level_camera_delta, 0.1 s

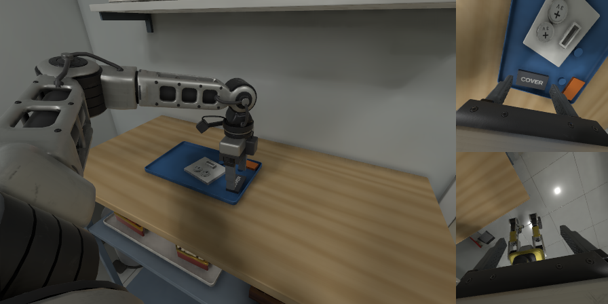R 289 63 6, 0 100 0, 71 0 -71, 110. L 23 342 445, 0 100 0, 38 0 92, 75. Base. Head 45 32. Camera 1230, 0 52 85, 100 0 0

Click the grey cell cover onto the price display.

R500500500 L500509500500500500500 B500500500 E499499
